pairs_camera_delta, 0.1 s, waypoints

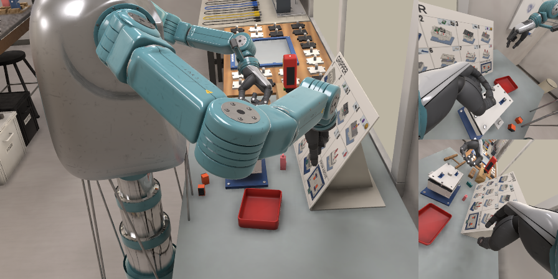R 244 35 1072, 9 86 51, 36 -51 78, 17, tips 15 24 124, 15 69 125, 7 44 74. L 111 -88 1335, -43 85 -31, -89 -35 29, 0, tips 17 -38 106, 19 -51 108, 7 -44 68. Base. Camera 1599, -9 -86 -51

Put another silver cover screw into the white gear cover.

R: position x=+1 y=+9 z=+5 rotation rx=+0.1 ry=+0.4 rz=+0.1 grip=-1 thumb thumb_x=+0 thumb_y=+0 thumb_z=+0 index index_x=+0 index_y=+0 index_z=+0 middle middle_x=+0 middle_y=+0 middle_z=+0 | L: position x=+1 y=+9 z=+5 rotation rx=+0.5 ry=-0.1 rz=-0.4 thumb thumb_x=+0 thumb_y=-2 thumb_z=-1 index index_x=+0 index_y=+3 index_z=-2 middle middle_x=+0 middle_y=+0 middle_z=+0 | base forward=+0 left=+0 turn_left=+0.0
